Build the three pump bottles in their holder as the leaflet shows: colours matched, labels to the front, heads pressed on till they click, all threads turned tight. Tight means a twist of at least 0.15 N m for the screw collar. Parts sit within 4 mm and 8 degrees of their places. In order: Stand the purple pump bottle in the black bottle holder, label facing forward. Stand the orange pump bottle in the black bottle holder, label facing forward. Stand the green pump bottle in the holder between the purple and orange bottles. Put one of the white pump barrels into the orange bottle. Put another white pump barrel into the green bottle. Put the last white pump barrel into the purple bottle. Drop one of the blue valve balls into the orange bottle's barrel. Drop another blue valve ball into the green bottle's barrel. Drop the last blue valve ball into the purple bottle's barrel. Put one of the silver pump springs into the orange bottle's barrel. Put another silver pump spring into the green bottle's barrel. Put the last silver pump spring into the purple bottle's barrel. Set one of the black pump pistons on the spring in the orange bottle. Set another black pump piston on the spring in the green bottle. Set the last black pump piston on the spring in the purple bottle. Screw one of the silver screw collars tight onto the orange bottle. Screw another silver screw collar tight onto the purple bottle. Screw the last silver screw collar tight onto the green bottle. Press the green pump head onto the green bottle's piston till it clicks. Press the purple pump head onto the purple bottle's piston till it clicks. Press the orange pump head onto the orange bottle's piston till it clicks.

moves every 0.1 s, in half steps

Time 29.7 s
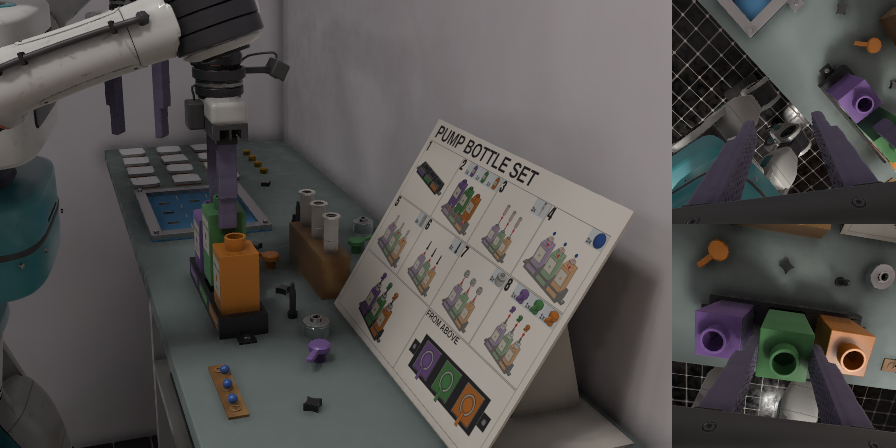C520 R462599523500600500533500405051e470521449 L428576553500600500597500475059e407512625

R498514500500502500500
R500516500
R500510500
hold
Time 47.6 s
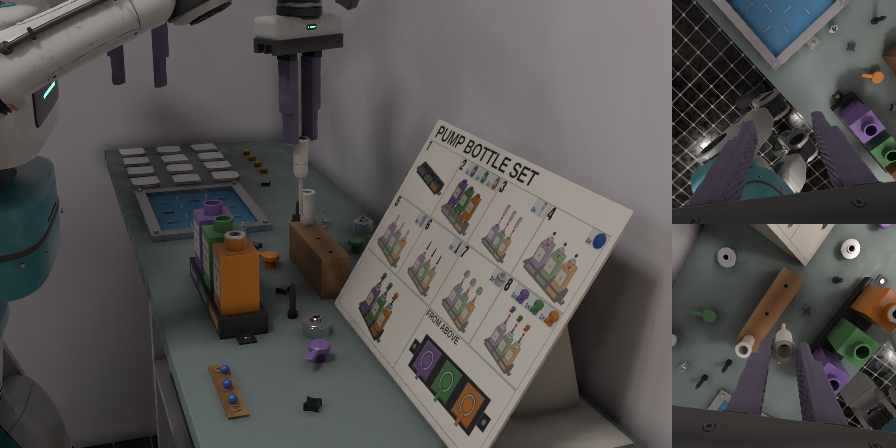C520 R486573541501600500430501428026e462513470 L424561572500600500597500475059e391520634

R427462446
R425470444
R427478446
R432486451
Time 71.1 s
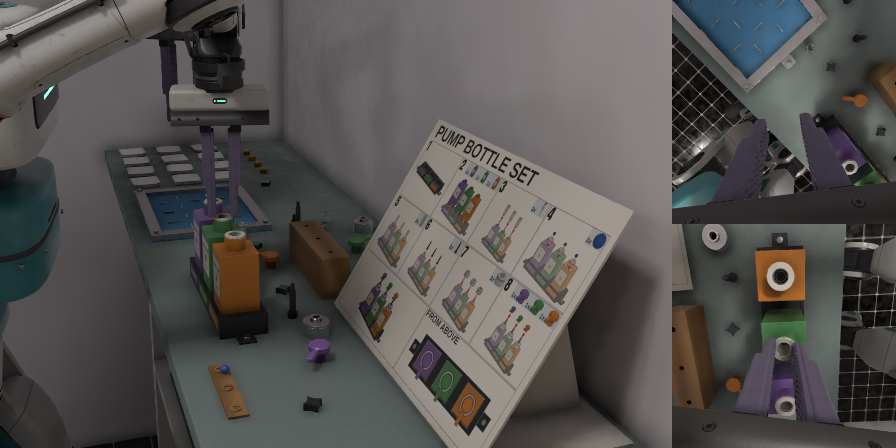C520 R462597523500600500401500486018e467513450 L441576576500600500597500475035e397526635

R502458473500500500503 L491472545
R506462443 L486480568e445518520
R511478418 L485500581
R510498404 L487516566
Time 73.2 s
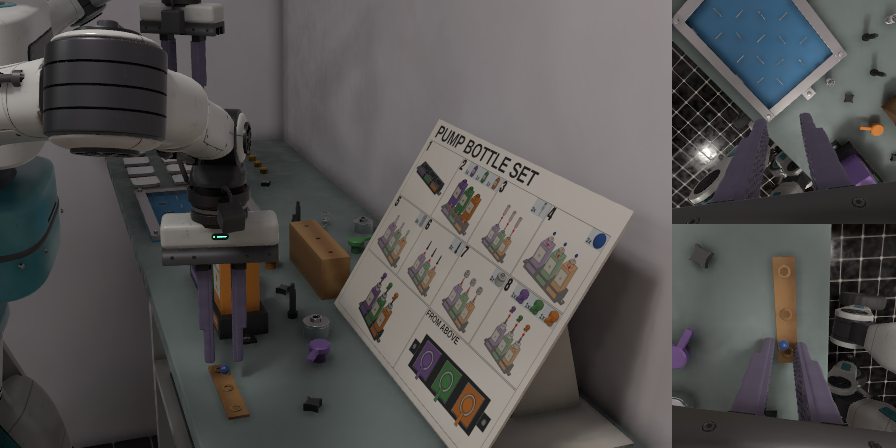C520 R468624470500600500401500486021e459532400 L438576595500600500597500475035e382534640

R500518502
R500520500
R500518500
hold
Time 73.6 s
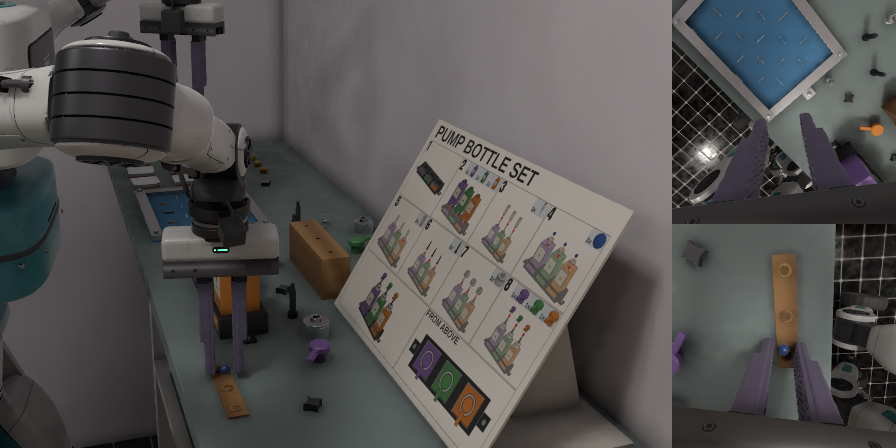C520 R468628470500600500401500486021e460534400 L438576595500600500597500475035e382534640

hold
R500500500500500500486
hold
hold
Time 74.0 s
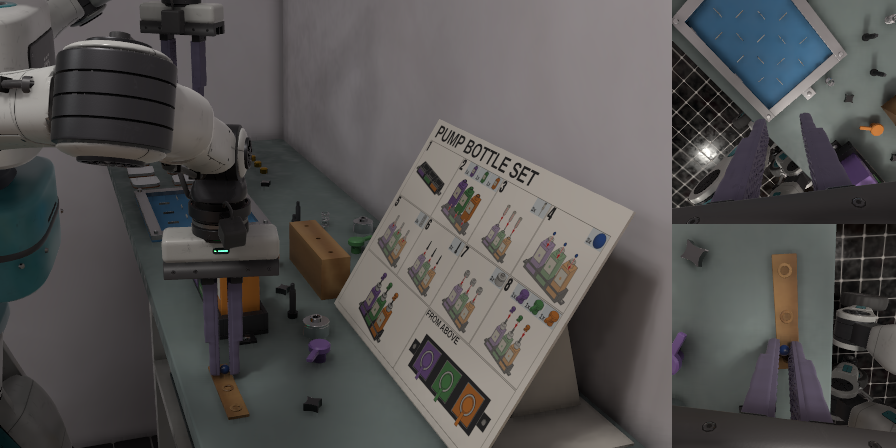C520 R468628470500600500401500486011e460534401 L438576595500600500597500475035e382534640

hold
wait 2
R500468502e494478499
R498436509
R495416526
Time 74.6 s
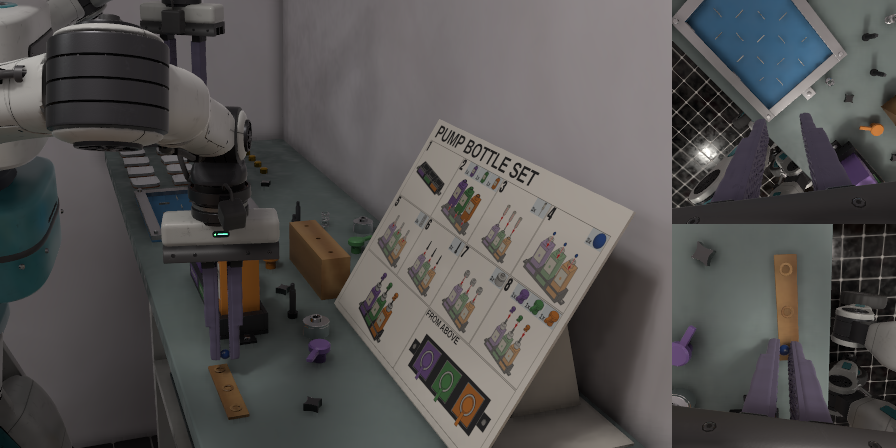C520 R468621471500600500401500486010e459530400 L438576595500600500597500475035e382534640

R493410542500500500500
R490414557
R488422570e517448562
R486432581
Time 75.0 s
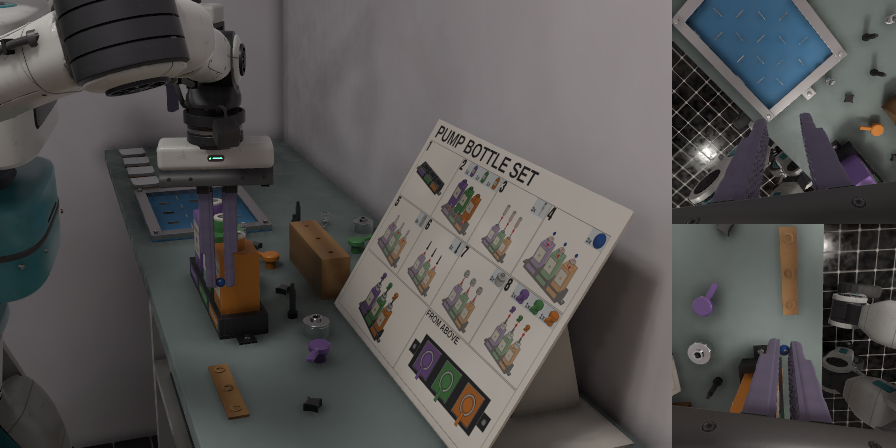C520 R466604481500600500401500486010e461519410 L438576595500600500597500475035e382534640

R486440587
R485450593
R484456596
R482462600e506470595
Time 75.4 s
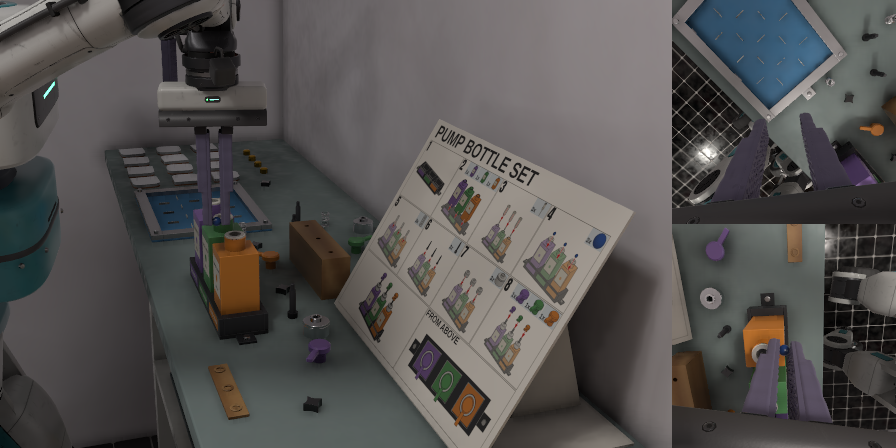C520 R463591503500600499401500486010e465512429 L438576595500600500597500475035e382534640

R483468602
R483476602
R483486602
R484498599
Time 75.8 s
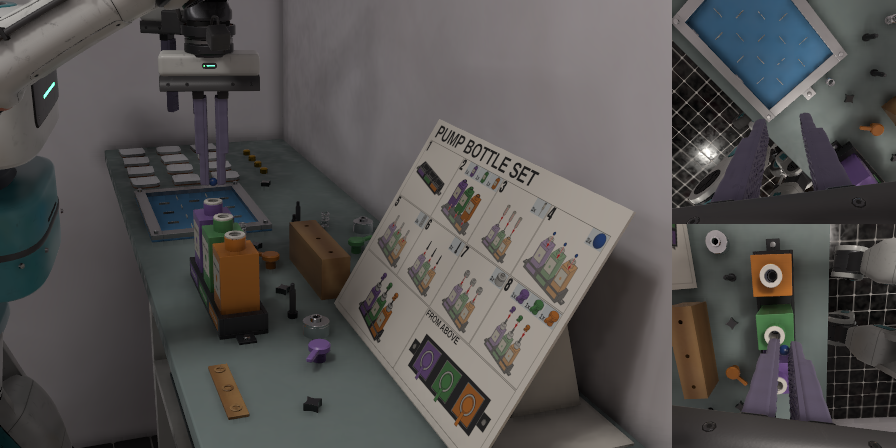C520 R459585523500600499401500486010e464508452 L438576595500600500597500475035e382534640

R485512591
R489526566
R496532538
R501526514
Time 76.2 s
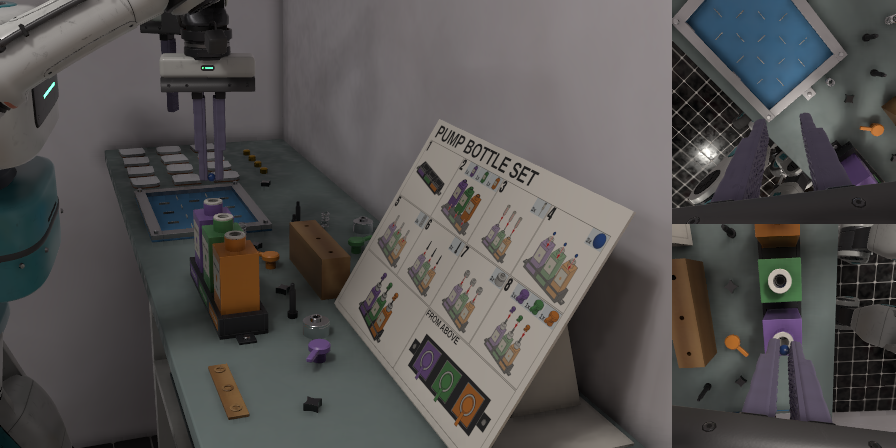C520 R456589540500600499401500486010e463512467 L438576596500600500597500475035e382534640

R500514502
R500506500
Re496494501
hold
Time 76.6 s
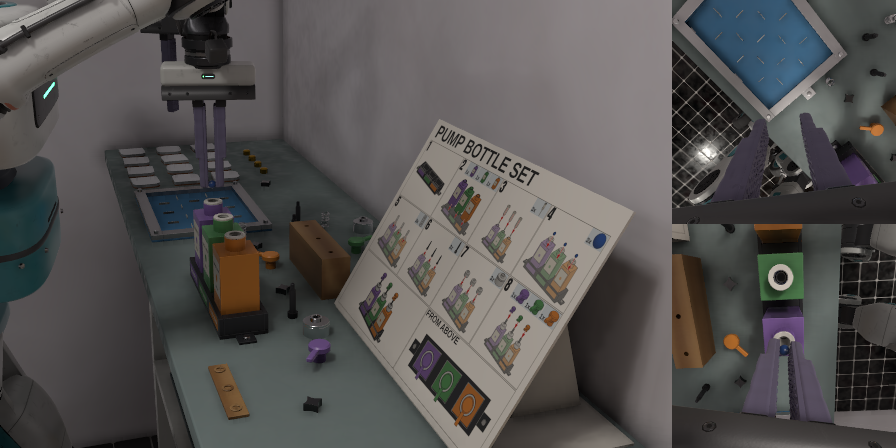C520 R456592541500600500401500486010e463512467 L438576595500600500597500475035e382534640

hold
R500512500
R500524500
R500526502
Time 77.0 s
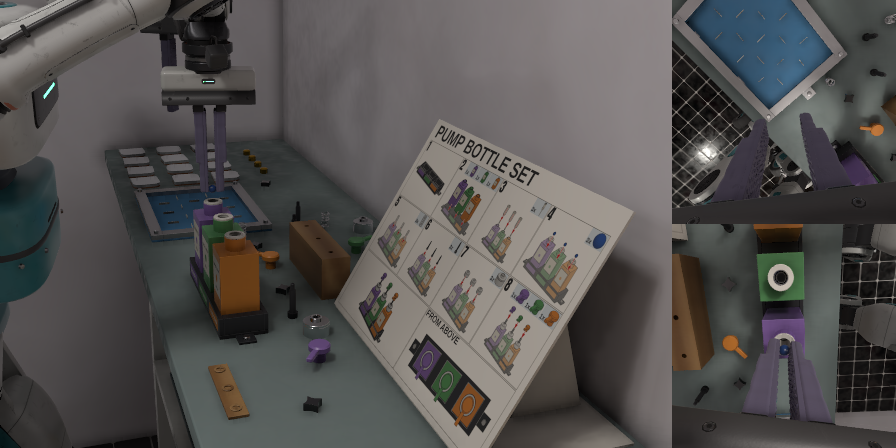C520 R456594541500600500401500486010e463513467 L438576595500600500597500475035e382534640

R500520502500500500510
R500512500500500500508
hold
hold
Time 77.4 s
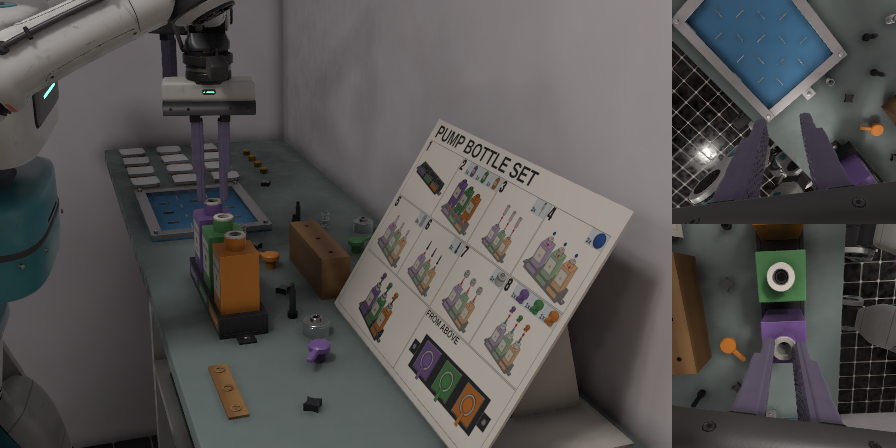C520 R456597541500600500401500486021e464514468 L438576595500600500597500475035e382534640

hold
hold
hold
hold
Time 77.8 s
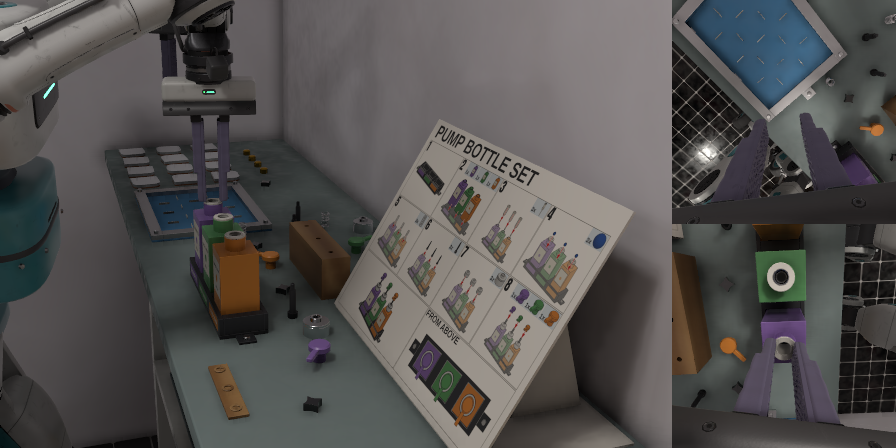C520 R456597541500600500401500486018e464514468 L438576595500600500597500475035e382534640

R504480483
R510462459
R516466431
R522482410500500500503
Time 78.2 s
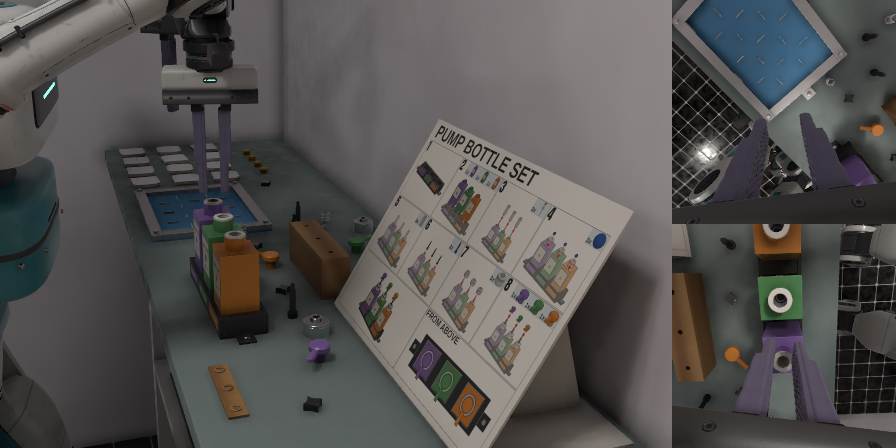C520 R458591533500600500401500486018e465511459 L438576595500600500597500475035e382534640

R524494401
R523500399498500500505
R523504399e495502401
R525506398498500500506e489504400
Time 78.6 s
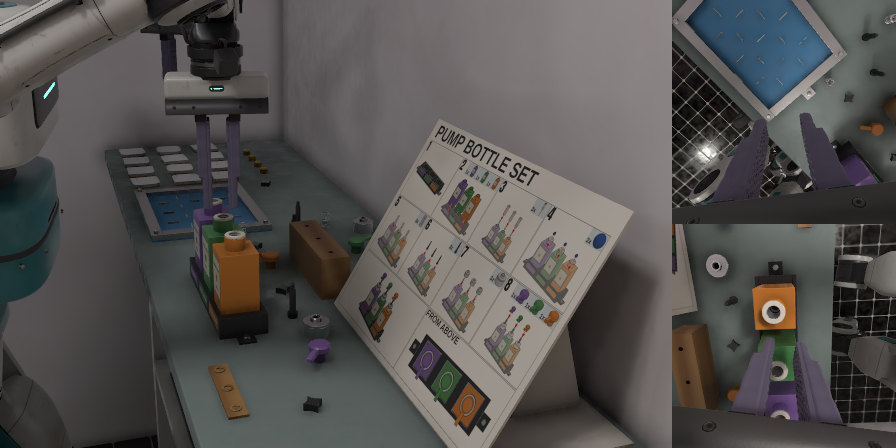C520 R463591510500600501401500486023e466511436 L438576595500600500597500475035e382534640

R525508398e483512401
R523510399e480520404
R524514401e474524405
R524516401e468526409
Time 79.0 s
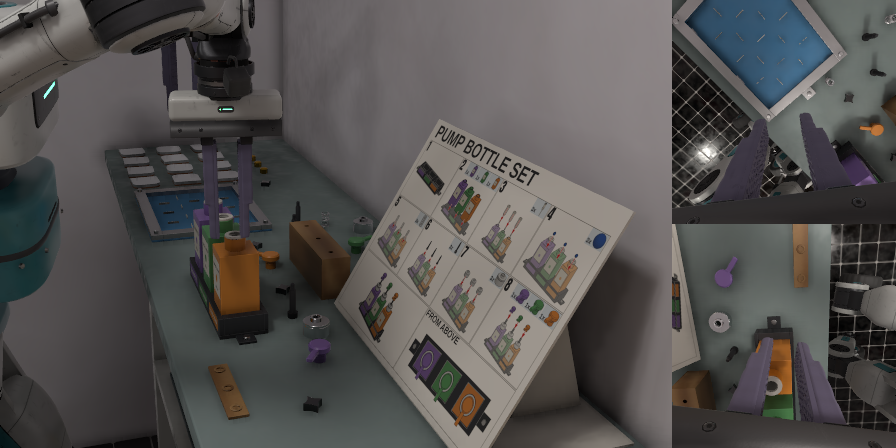C520 R469593488500600501401500486024e461515414 L438576595500600500597500475035e382534640

R524516401e463530412
R524518401498500500503e458534419
R524520401e453538422
R522522401e448538427
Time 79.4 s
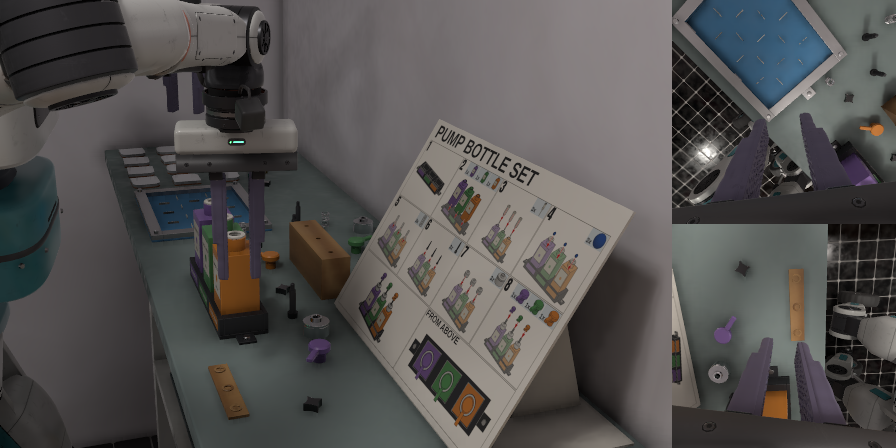C520 R474597466500600501401500486024e451523394 L438576595500600500597500475035e382534640

R522524403
R524526403
R524530403
R522532403
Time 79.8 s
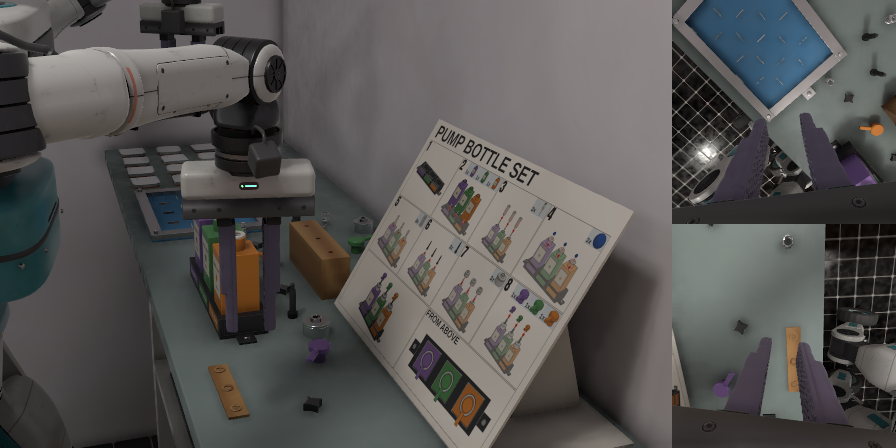C520 R479602447500600501401500486027e439533381 L438576595500600500597500475035e382534640

R521536406
R522542410
R521548418
R518552431
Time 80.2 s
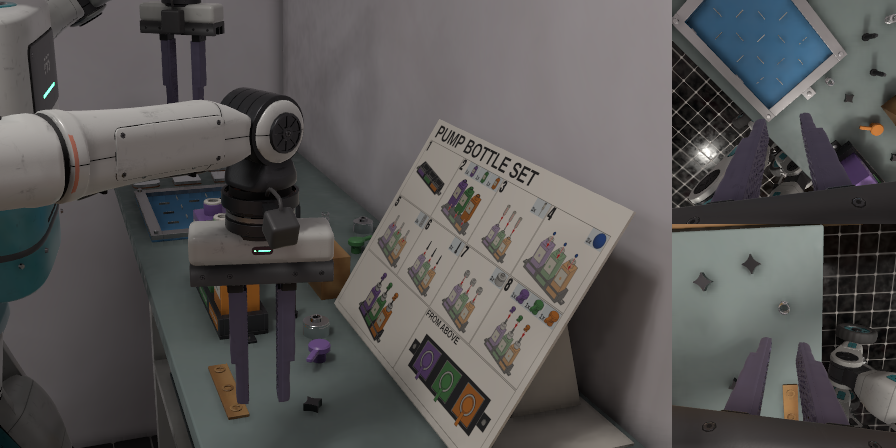C520 R484611427500600501401500486027e429541374 L438576595500600500597500475035e382534640

R512550452
R507542474
R502524491
hold
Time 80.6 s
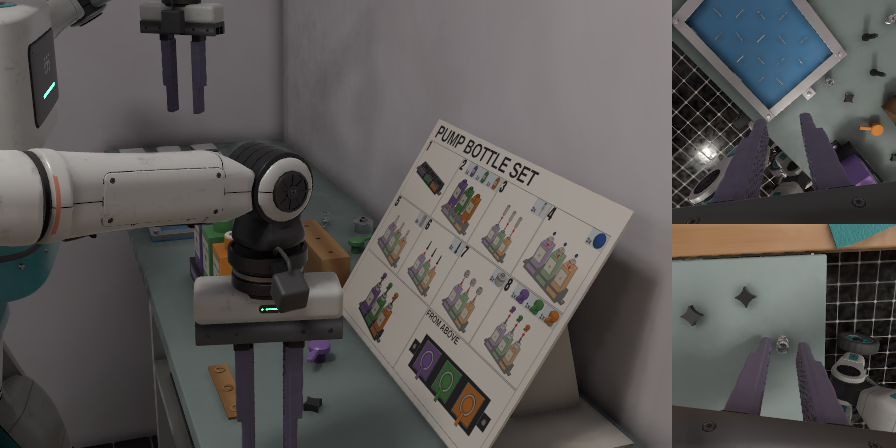C520 R486621418500600500401500486027e426544373 L438576595500600500597500475035e382534640

hold
hold
R500512502
R501522504
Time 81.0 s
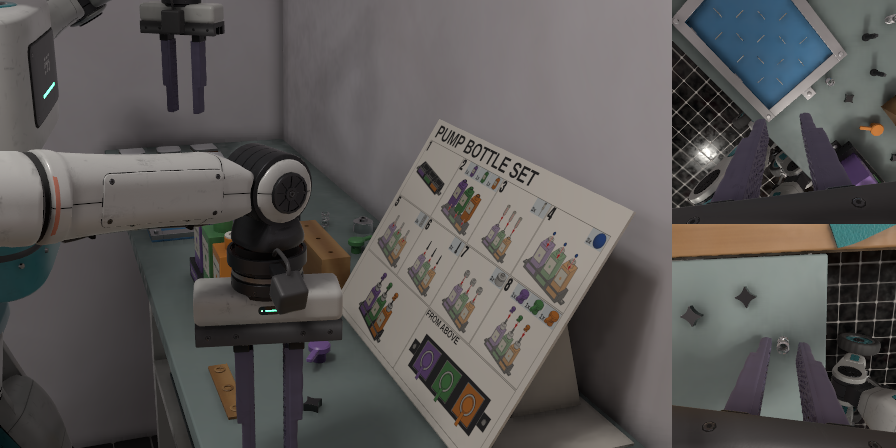C520 R486622418500600500401500486027e427544373 L438576595500600500597500475035e382534640

R501524504
R500518502
R500510502
hold
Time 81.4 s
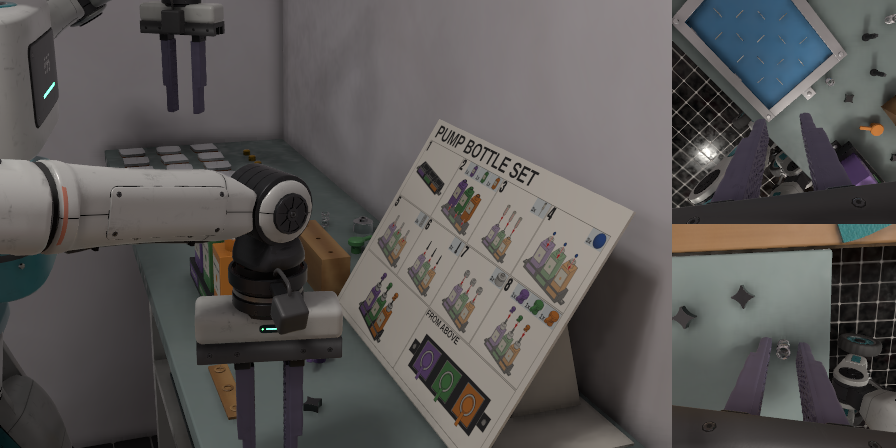C520 R486626419500600500401500486027e428544374 L438576595500600500597500475035e382534640

R500500500
R500500500500500500481
hold
hold
hold
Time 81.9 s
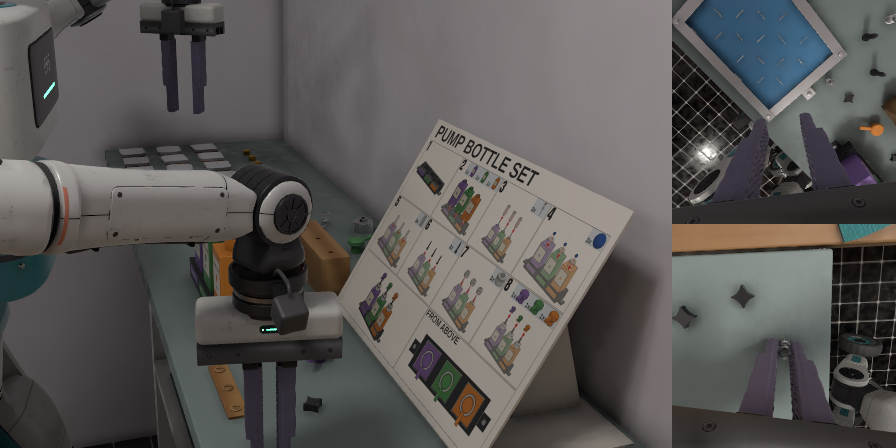C520 R486626419500600500401500486013e428544374 L438576595500600500597500475035e382534640

hold
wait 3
R498474509
R497446523
R492436547
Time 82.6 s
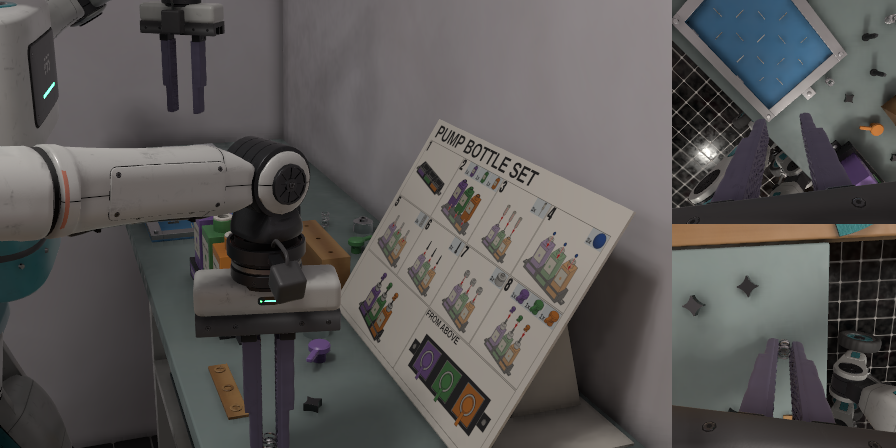C520 R485619422500600500401500486013e428543374 L438576595500600500597500475035e382534640

R486436570e532470518
R483442581e540464522
R481448586e545462529
R482454588e548460535
